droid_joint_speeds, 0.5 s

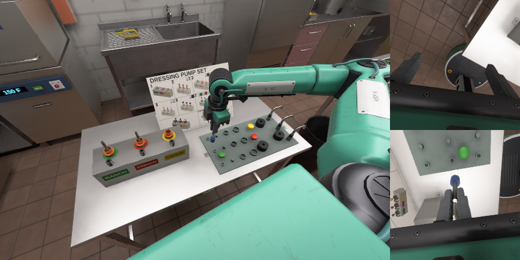R joints 91 65 -96 125 -93 85 -26, 463 -297 183, 0 0 -100, -100 8 0, 8. L joints 95 78 -85 122 96 -98 60, 449 392 276, 0 0 -100, 26 -97 0, 110. Torso joints 671. Base. Head -27 48. Camera 124 -36 651, 59 -30 -75, -46 -89 0

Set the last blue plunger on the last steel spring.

[0.16, -0.59, 0.07, -0.38, 0.21, 0.11, 0.20, 0.95, 0.01, 0.00, 0.00, 0.00, 0.01, -0.01, 0.00, 0.00, -0.003, 0.000, 0.000, 0.000, 0.00, 0.00]
